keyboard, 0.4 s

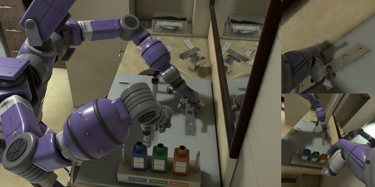R 35 576 569, 0 100 0, 47 0 88, 50, tips 15 14 124, 23 79 125, 7 79 126, -10 40 66. L 232 892 1038, 0 100 0, -99 0 13, 30, tips 16 -16 107, 16 -78 108, 6 -44 74, -10 -40 66. Base. Camera 921, 0 60 80, 100 0 0

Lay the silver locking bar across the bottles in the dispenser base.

L> f11 x1
